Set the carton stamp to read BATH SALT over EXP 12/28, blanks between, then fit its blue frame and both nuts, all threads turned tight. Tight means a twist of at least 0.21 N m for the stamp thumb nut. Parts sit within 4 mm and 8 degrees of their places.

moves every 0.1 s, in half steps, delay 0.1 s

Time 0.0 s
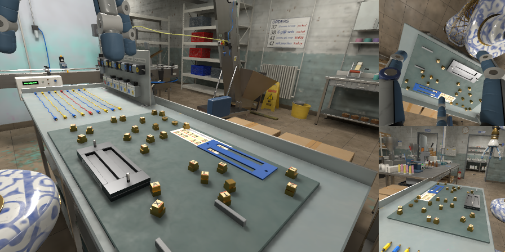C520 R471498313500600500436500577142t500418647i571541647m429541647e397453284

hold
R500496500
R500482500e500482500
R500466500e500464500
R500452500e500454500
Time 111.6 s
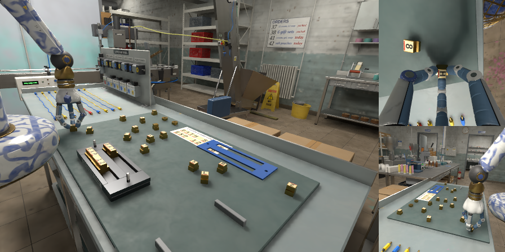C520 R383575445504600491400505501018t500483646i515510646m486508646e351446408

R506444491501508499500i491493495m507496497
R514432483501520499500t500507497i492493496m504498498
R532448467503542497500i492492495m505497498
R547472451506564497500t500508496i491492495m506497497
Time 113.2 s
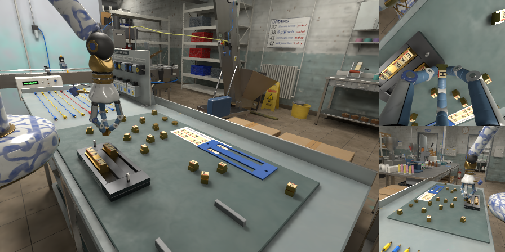C520 R438562404495600503558500582015t500484646i515509646m489507644e383443409

R547508412500590506500e587550531
R536508423499576507500e578548526
R522506443499554504500i491490494m505497498e560540519
R512504464499534501500
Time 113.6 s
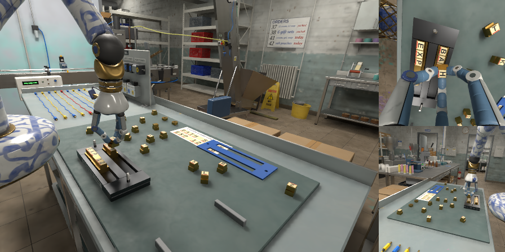C520 R447564388493599507592504539015t500484646i515509646m489507644e394447411

R503502483499516501500
hold
hold
hold
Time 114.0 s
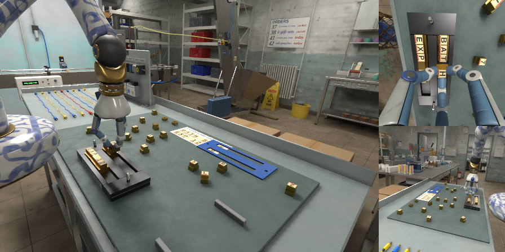C520 R449564384492599507597506523015t500484646i515508646m489507644e398449411

R497506500494502494500
R499512501489504489500
R499520501
R497522500m503497498
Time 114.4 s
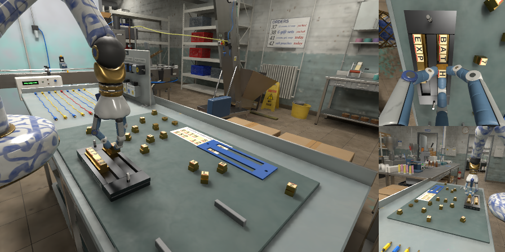C520 R449566384497600502598503522015t500484646i515508646m489507644e395451414

R497524497499500499500
R496522499
R496518499500500500500
R499512499
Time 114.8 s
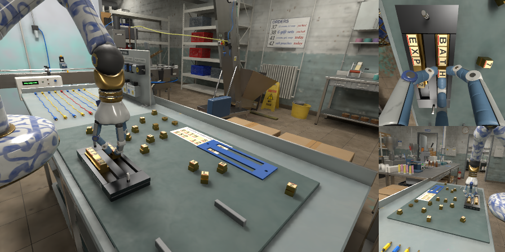C520 R449571385497600501598502522015t500484646i515508646m489506645e398453415

R497508500
Rt500507497i493493496m503498499
Rt500502499i498498499m501499500
Rt500499500i501500500m499500500
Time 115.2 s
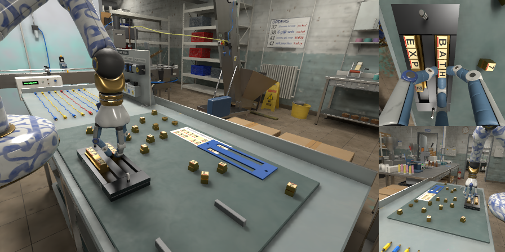C520 R449572385497600502598503521015t500484646i515509646m489506645e398453415

Rt500498500i501500500m499501500
Rt500498500i502500500m498501500
Rt500498500i502501500m498501500
Rt500496500i504502500m496502500
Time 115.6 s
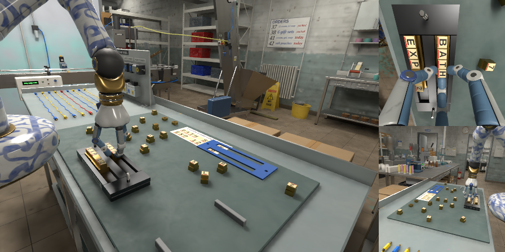C520 R448572385497600502598503522019t500481647i516510646m488507645e398453415

Rt500497500
Ri502501500m496502501
R500498497t500499500m497502501
R499486499m497502501
